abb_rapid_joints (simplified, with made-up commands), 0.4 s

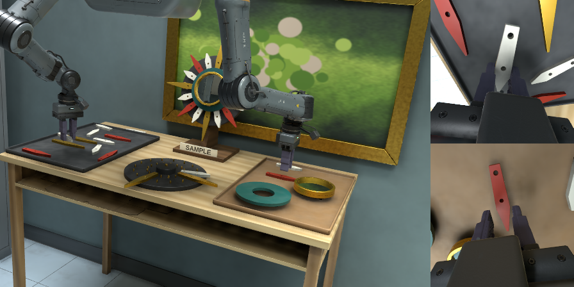R joints -7 8 25 86 -56 -78 -59, 343 -389 856, 0 0 -100, 100 0 0, 31. L joints -52 5 23 116 -45 -60 97, 87 352 874, 0 0 -100, 92 -39 0, 23. Torso joints 637. Base. Camera -1137 -743 1358, 88 38 -28, 41 -91 9
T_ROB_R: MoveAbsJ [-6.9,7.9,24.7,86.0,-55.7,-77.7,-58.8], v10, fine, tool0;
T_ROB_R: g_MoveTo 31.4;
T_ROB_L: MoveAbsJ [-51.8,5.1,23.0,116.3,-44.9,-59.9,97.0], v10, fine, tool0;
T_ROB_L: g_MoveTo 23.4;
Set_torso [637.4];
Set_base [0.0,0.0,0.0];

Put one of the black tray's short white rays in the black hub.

T_ROB_R: MoveAbsJ [-6.8,8.0,24.7,86.0,-55.7,-77.6,-58.8], v10, fine, tool0;
T_ROB_L: MoveAbsJ [-56.2,23.0,-10.2,121.2,-7.8,-61.6,68.6], v400, fine, tool0;
T_ROB_L: g_MoveTo 13.6;
Set_base [-0.1,0.0,0.0];
